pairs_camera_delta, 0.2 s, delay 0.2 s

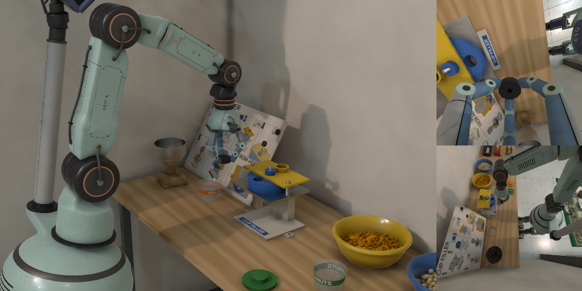R 19 33 1647, 1 94 33, -97 -8 23, 33, tips 0 -24 146, 22 13 146, -21 13 146. Base. Camera 1584, -1 -94 -34

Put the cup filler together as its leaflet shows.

position x=+94 y=-31 z=+1 rotation rx=-0.6 ry=-13.9 rz=-5.1 grip=-15 thumb thumb_x=+0 thumb_y=+15 thumb_z=-7 index index_x=-18 index_y=-12 index_z=-9 middle middle_x=+18 middle_y=-10 middle_z=-9 | base forward=+0 left=+0 turn_left=+0.0
